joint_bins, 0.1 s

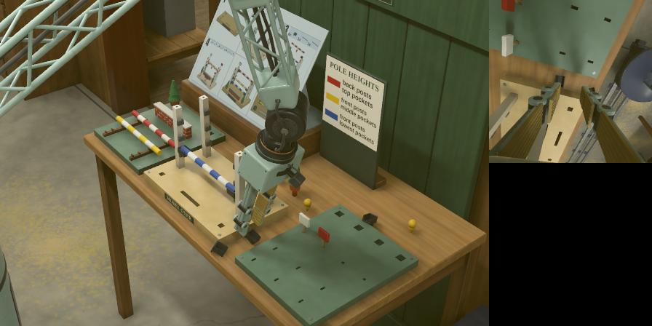R joints 13 52 112 33 28 -143, 700 -72 871, -7 28 -96, -99 -16 3, 42. Torso joints 237. Camera -105 -1128 1938, 50 66 -56, 80 -60 -1

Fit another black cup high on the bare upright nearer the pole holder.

128 130 124 127 129 130 61 128
